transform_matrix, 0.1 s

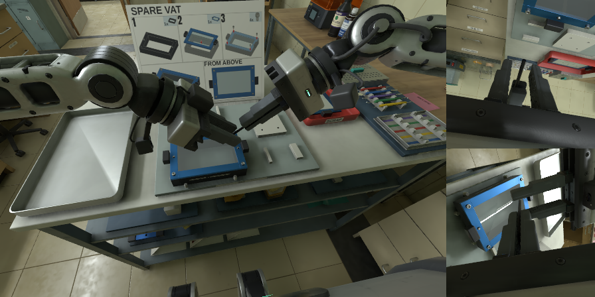R 362 -102 179, -1 77 -63, -1 63 77, 3. L 357 -70 157, 1 -77 -63, 100 2 0, 24. Base. Head -10 50. Camera 116 -13 411, 63 -11 -77, -17 -99 0
right matrix: -1.000 -0.013 -0.011 0.362 -0.017 0.632 0.774 -0.102 -0.003 0.775 -0.633 0.179; gripper: 0.003
left matrix: -0.007 1.000 0.014 0.357 0.635 0.015 -0.772 -0.070 -0.773 0.003 -0.635 0.157; gripper: 0.024
base: 0.000 0.000 0.000
head: -0.168 0.879

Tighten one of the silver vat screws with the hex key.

right matrix: -1.000 -0.013 -0.009 0.362 -0.015 0.633 0.774 -0.103 -0.004 0.774 -0.633 0.179; gripper: 0.000
left matrix: -0.007 1.000 0.014 0.357 0.633 0.015 -0.774 -0.066 -0.774 0.003 -0.633 0.161
